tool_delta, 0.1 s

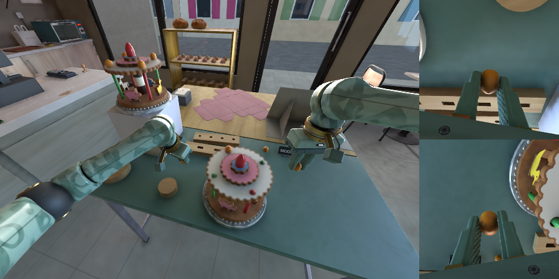R 258 347 281, 0 100 1, -100 0 -1, 21. L -104 454 397, 18 94 29, -86 1 50, 21. Base. Head 0 41. Camera 537, 0 66 75, 100 0 0

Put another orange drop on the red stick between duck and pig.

R516533478500501499498 L500500500500500500498 B500500500
